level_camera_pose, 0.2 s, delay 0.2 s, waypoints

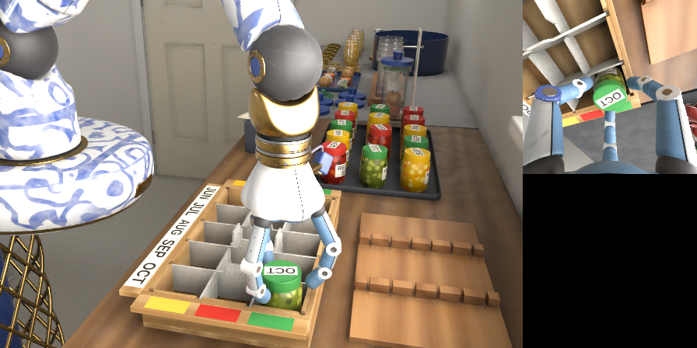R 23 350 518, 0 100 0, 42 0 -91, 57, tips 0 -37 147, 32 18 147, -32 18 147. Base. Camera 427, 0 39 92, 100 0 0
R506588380500600500542500409057t500500500i500500500m500500500 B500500500

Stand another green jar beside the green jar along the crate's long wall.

R506579380500600500542500409058t500501500 B501500500
